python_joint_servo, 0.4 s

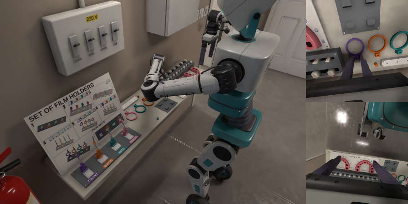R joints 99 57 -76 137 -71 100 -97, 290 -200 222, 0 0 -100, 0 100 0, 128. L joints 66 22 -78 89 57 -87 64, 523 76 18, 21 0 -98, 0 100 0, 25. Torso joints 381. Base. Camera -111 930 795, 45 -63 -63, -81 -59 2
right.servo_j([1.733, 0.988, -1.335, 2.389, -1.234, 1.754, -1.698])
right.gripper.move(0.128)
left.servo_j([1.150, 0.379, -1.358, 1.545, 0.993, -1.513, 1.117])
left.gripper.move(0.025)
torso.move(0.381)
base.move(0.000, 0.000, 0.000)

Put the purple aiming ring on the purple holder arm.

left.servo_j([1.148, 0.382, -1.361, 1.554, 0.984, -1.511, 1.124])
left.gripper.move(0.000)
